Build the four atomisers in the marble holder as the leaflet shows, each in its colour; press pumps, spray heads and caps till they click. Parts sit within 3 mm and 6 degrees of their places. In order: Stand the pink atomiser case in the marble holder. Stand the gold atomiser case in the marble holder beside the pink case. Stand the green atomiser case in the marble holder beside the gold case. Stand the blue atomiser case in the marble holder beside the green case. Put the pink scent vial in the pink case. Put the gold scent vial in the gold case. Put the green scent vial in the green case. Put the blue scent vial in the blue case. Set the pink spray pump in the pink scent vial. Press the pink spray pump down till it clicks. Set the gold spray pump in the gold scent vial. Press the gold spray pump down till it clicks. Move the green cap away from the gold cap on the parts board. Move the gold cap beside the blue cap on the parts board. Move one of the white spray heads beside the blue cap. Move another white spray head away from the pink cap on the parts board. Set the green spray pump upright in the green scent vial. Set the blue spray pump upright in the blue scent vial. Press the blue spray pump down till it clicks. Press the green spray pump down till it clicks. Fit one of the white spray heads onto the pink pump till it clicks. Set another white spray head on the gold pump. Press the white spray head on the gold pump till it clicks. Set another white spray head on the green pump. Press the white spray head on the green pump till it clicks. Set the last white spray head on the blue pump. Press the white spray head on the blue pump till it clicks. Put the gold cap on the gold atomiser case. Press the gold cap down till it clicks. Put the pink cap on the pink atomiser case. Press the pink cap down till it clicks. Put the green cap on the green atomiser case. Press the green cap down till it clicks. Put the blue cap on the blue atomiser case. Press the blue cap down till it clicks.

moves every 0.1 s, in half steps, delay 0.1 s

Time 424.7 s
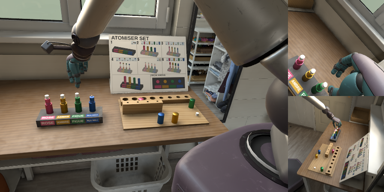C528 R442579415496600506448493585026t515526624i524567625m507568625r490540566l479540559e504474335

R469506486506488520500
R461506485512486527500
R462502492520490528500e500510520
R473498501527496527500e503510523
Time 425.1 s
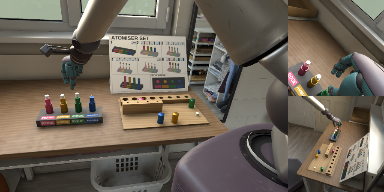C528 R436581413483598511443482580026t515526624i524567625m507568625r490540566l479540559e504475338

R495494517534508521500e504510526
R517496525536516513500e504510526
R532498527531520505500e504510521
R536500522524520500500e502508516
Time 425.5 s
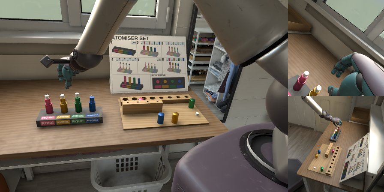C528 R434580416473591531450460577026t515526624i524567625m507568625r490540566l479540559e505476342

R529502513516514498500e500506509
R517500505e498504504
R508498501e499502502
R504498502500502500500e499502502
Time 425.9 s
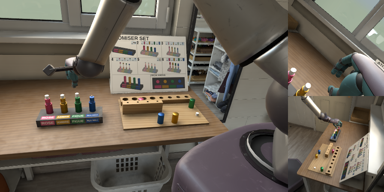C528 R438580419476588541456453577026t515526624i524567625m507568625r490540566l479540559e505477343

hold
R503498499
hold
Rt509505501i501509501m500502501r500500501
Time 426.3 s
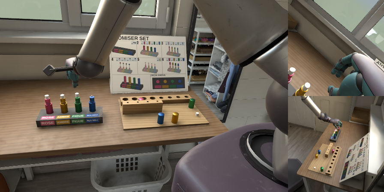C528 R439580419477588541457453577026t515526624i524567625m507568625r490540566l479540559e505477344

Rt535520495i502527500m500516505r500499512l500499503
Rt550539481i503553490m499547501r497516541l498503525
Rt542554464i502560478m498573483r493563551l489533544
Rt510559456i501548472m497566472r492597524l485572531
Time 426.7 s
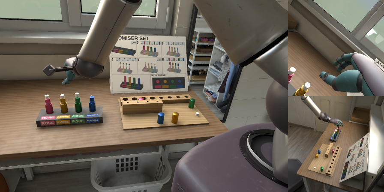C528 R439580419477588541457453577040t565561608i527618618m506613627r487555608l478543585e505477343

Rt492543466i500524480r495588491l484579501
Rt488523480i500510489m499514487l487551483
Rt492507495i500504495m500504496
Rt495502500r500505495l498505495
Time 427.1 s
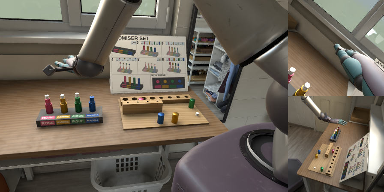C528 R439580419477588541457453577029t558603574i527641600m504653602r482643600l461620588e505477343

R503510499i500503497l499502498
R503524499
R503546499l500501499
R503562499i500501499
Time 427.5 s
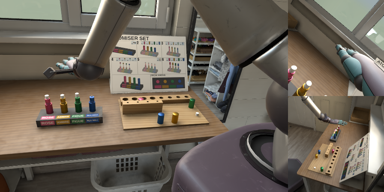C528 R439584419477588541457453577029t555604575i526643598m504653602r482645597l460623585e504480345

R503574499i500501499
R503580499i500501498
R503580499
R503574499
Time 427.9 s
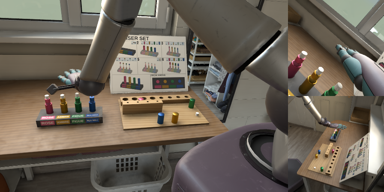C528 R439598419477588541457453577029t555604575i526642599m504653602r482645597l460623585e500490349

R503558499i500500499
R503544499i500500499
R503528499
R503516499i500501499
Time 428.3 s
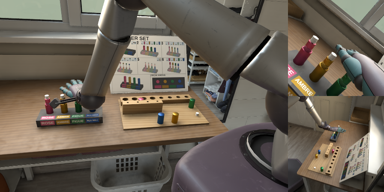C528 R439608419477588541457453577027t555604575i526639602m504653602r482645597l460623585e497497352

R502508501i501504495
R502506501
R503510499
R503514499i500503496
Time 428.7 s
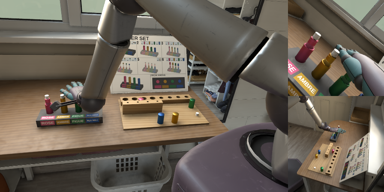C528 R439609420477588541457453577028t555604575i527640601m504653602r482645597l460623585e497498352

R503518497
R503524497
R503526497
R503528497
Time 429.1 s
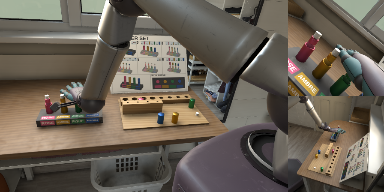C528 R438610420477588541457453577028t555604575i526640601m504653602r482645597l460623585e496499353

hold
hold
hold
R505510498
R505494498
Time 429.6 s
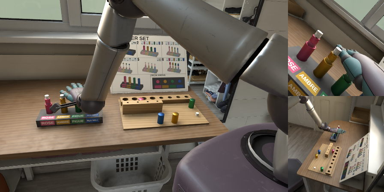C528 R438610420477588541457453577028t555604575i526640601m504653602r482645597l460623585e496500353

R505472498
R503450499
R503438499
R503444499
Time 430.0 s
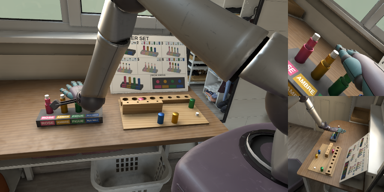C528 R439605419477588541457453577028t555604575i526640601m504653602r482645597l460623585e498494351

R503466499
hold
hold
hold
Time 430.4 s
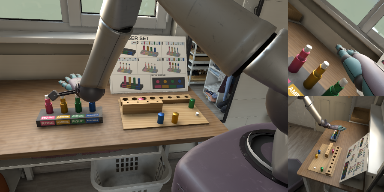C528 R439599419477588541457453577028t555604575i526640601m504653602r482645597l460623585e499491350

hold
R499496497499498502500
R489490495495494502500e502494496
R478482490488488503500e502486490
R467474486480484502500e505478485
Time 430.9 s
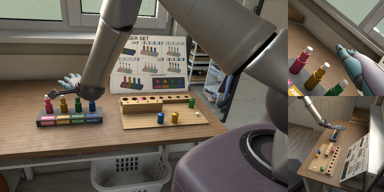C528 R436598419475589537454455577028t555604575i526640601m504653602r482645597l460623585e499489349

R465466480474482500500e508472482
R468460478469482495500e510466478
R484456478467486490500e513462475
R503450484469492482500e515460476
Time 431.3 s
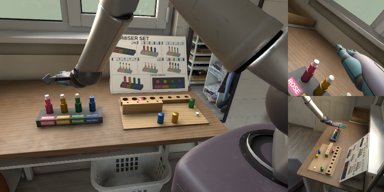C528 R430592414474595518445470578028t555604575i526640601m504653602r482645597l460623585e501484345

R523448493471500476500e516460474
R537446501477506473500e516464474
R547448507482512472500e514468478
R551452513490516474500e512474481
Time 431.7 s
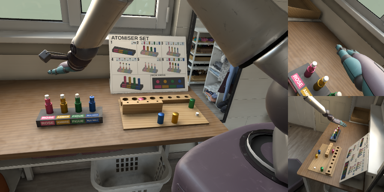C528 R436584413489599502444492582028t555604575i526640601m504653602r482645597l460623585e504477341

R544458515494516480500
R531472509497510486500
R517482505
R508494501500502496500
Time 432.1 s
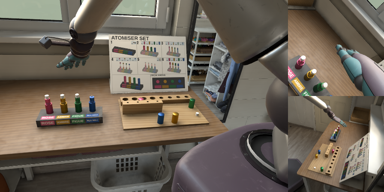C528 R442578415499600500450500587028t555604575i526640601m504653602r482645597l460623585e506473338

hold
R501500498500500500500
R503498499
hold
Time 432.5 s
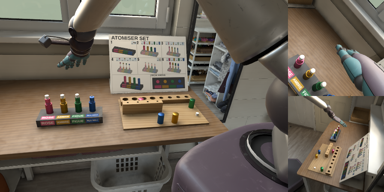C528 R442578415500600500450500587028t555604575i526640601m504653602r482645597l460623585e506474338

Rt508495502i501500500m500499501r500499501
Rt522473516i499490509m501490509r501483514l501495505
Rt518443535i498478517m501475518r503438522l504469519
Rt489418545i498475517m502461520r506404494l514430508
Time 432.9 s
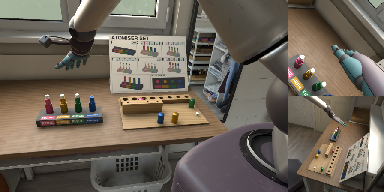C528 R443578415500600500450500587040t575581590i525628612m505642611r483623614l461615593e506474338

Rt443409534i498478512m501464514r507416459l517424475
Rt443437517r501457448l511448459
Rt461464501i500496502r500490469l507484468
Rr501499490l504499487
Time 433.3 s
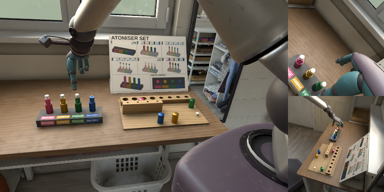C528 R443578415500600500450500587096t521493625i523604625m506607625r489540569l478538565e506474338

Rt494501500i500497501m500496500r501500497l501501495
R511488500t497513501i500487501m500488500
R524474500500502500500i500486501m500488500
R555470504500506500500t500510500i500490500m500488500
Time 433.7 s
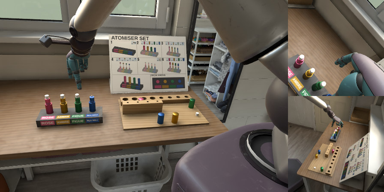C528 R444576415500600500450500587080t515500625i523593626m506597625r490540566l478539560e507472338

R588478508502510501500t500508499i500491499m500488500
R615494511502512501500t500510500i500490500m500488500
R624502510502514501500t500511500i500489500m500488500
R627510509500514500500t500511500i500488500m500488500
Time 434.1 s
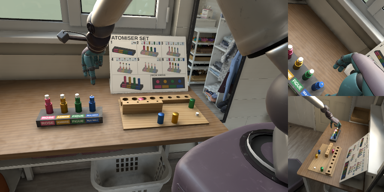C528 R462574417500600501456499590056t515511625i523582626m506583625r490540566l478539560e514465337

R627514509500514500500t500509500i500488500m500488500
R629516510502516501500t500509500i500488500m500488500
R629516510502516501500t500509500i500494500m500495500
R627520509502516501500t500504500i500495500m500495500
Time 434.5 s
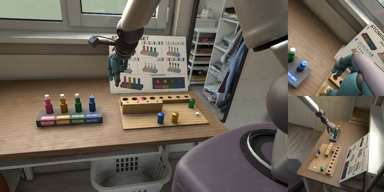C528 R484577419499600502465498594031t515522625i523568626m506569625r490540566l478539560e522461338

R626522511503516499500t500505500
R626524511503518499500t500502499i500497499m500498499
R626522511502518501500t500510498i500495499m500495499r500500498l501500498
R625524509502518501500t500502500i500501500m501500500r500500499l501500500
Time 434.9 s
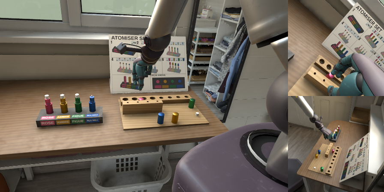C528 R507581421500600503476497597023t515528624i523564625m506566625r490540566l478539560e528459343

R625526509502516501500i500502500
R624530510502516501500r500500501
R624532510502516501500
R624532510502516501500e541514546
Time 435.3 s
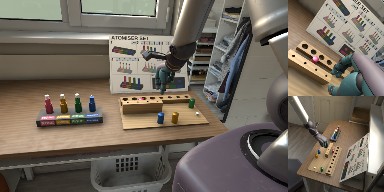C528 R529586423499600505486495599023t515528625i523566625m507566625r490540566l479539560e537460351

R622532510503516499500e543518547
R622536510503516499500e548522551
R620540509500516500500e555526554
R616544509500514500500
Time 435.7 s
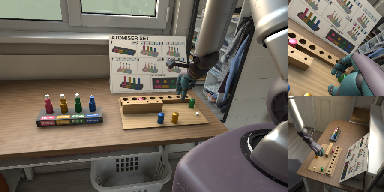C528 R551593425500600506496494600024t515528625i523566625m507567625r490540566l479539560e546463360

R605546509502512501500
R578548506502508501500
R547544503502506501500
R520530500
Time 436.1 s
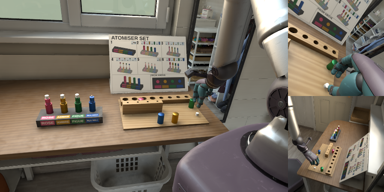C528 R567602427500600506502494600024t515528625i523566625m507567625r490540566l479539560e554470369

hold
hold
hold
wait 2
R499500497
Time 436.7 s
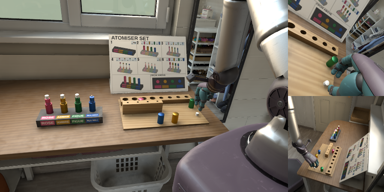C528 R567604427500600507502493600024t515528625i523566625m507567625r490540566l479539560e554471370

hold
hold
hold
R501512498
R501524498
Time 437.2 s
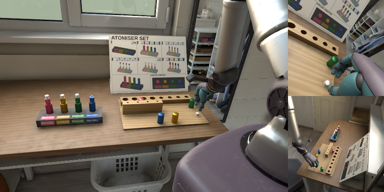C528 R567604427500600507502493600024t515528625i523566625m507567625r490540566l479539560e553472371

R501536498
R501538498501500498500
R501534498
R501524498
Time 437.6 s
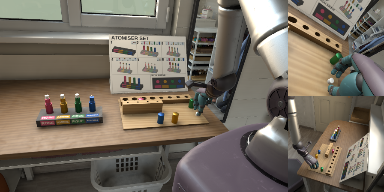C528 R567611427501600506502494600024t515528625i523566625m507567625r490540566l479539560e551478375

R501512498500500500500
hold
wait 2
Rt500506500i500497501m500495500
hold
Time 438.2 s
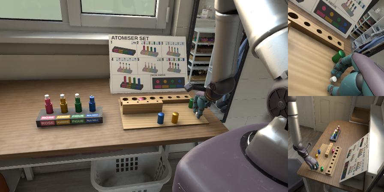C528 R567613426501600506502494600023t515528625i523566625m507566625r490540566l479539560e551479376

Rt500506500i500496500m500495500
Rt500505500i500493500m500495500
Rt500505500m500495500
Rt500505500i500494500m500495500
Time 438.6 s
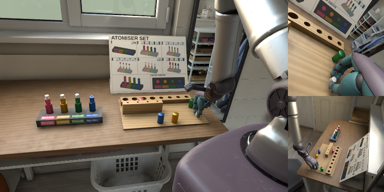C528 R567613426501600506502494600010t515535625i524561626m507560625r490540566l479539560e551479376

Rt500500499i500493500m499499500
Rt500504499i500497499m499498499l500500499
Rt500509497i499496498m499496498r500500498l500500498
Ri499499498m500497498r500500497l500500497
